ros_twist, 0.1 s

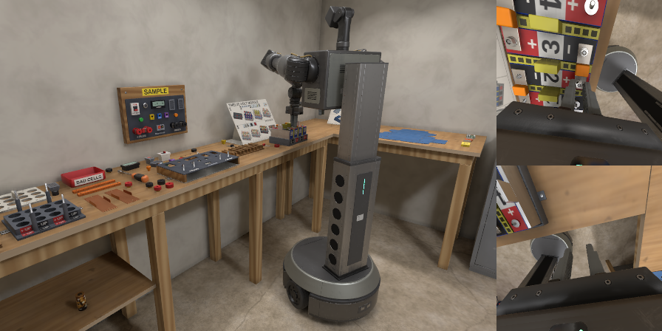R 501 -290 1033, 0 0 -100, 38 -92 0, 27. L 470 -32 976, -1 0 -100, -96 -29 1, 14. Base. Camera -1140 1154 1321, 84 -44 -30, -46 -89 0

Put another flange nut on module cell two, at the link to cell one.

right_twist: {linear: {x: 0.000, y: 0.000, z: 0.000}, angular: {x: 0.00, y: 0.00, z: 0.00}}
right_gripper: {position: 0.027}
left_twist: {linear: {x: 0.010, y: 0.140, z: 0.094}, angular: {x: 0.00, y: 0.01, z: 1.04}}
left_gripper: {position: 0.014}
cmd_vel: {linear: {x: 0.000, y: 0.000}, angular: {z: 0.00}}
